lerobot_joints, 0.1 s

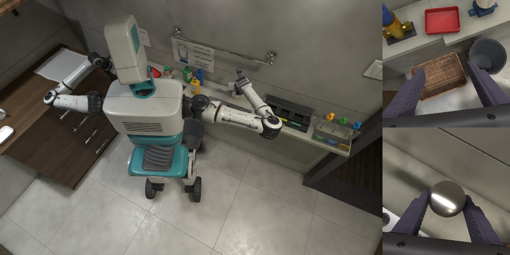R joints 97 109 -108 131 -116 51 29, 395 -445 77, 57 0 -82, 0 -100 0, 57. L joints 37 72 -26 128 -100 77 11, 445 259 149, 43 -31 -85, -59 -81 -1, 75. Torso joints 303. Base. Camera -532 -294 1111, 52 9 -85, 8 -99 -6
{"right_j1.pos": 96.8, "right_j2.pos": 109.3, "right_j3.pos": -108.0, "right_j4.pos": 130.9, "right_j5.pos": -115.5, "right_j6.pos": 51.4, "right_j7.pos": 29.0, "right_grip.pos": 45, "left_j1.pos": 37.2, "left_j2.pos": 72.4, "left_j3.pos": -26.4, "left_j4.pos": 128.5, "left_j5.pos": -100.0, "left_j6.pos": 76.9, "left_j7.pos": 10.9, "left_grip.pos": 59, "t1.pos": 302.9, "forward.pos": 0.0, "left.pos": 0.0, "turn_left.pos": 0.0}

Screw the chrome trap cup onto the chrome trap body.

{"right_j1.pos": 100.9, "right_j2.pos": 104.0, "right_j3.pos": -106.1, "right_j4.pos": 133.5, "right_j5.pos": -111.9, "right_j6.pos": 57.1, "right_j7.pos": 30.1, "right_grip.pos": 39, "left_j1.pos": 37.2, "left_j2.pos": 72.4, "left_j3.pos": -26.4, "left_j4.pos": 128.4, "left_j5.pos": -100.0, "left_j6.pos": 76.8, "left_j7.pos": 10.9, "left_grip.pos": 59, "t1.pos": 303.1, "forward.pos": 0.0, "left.pos": 0.0, "turn_left.pos": 0.0}
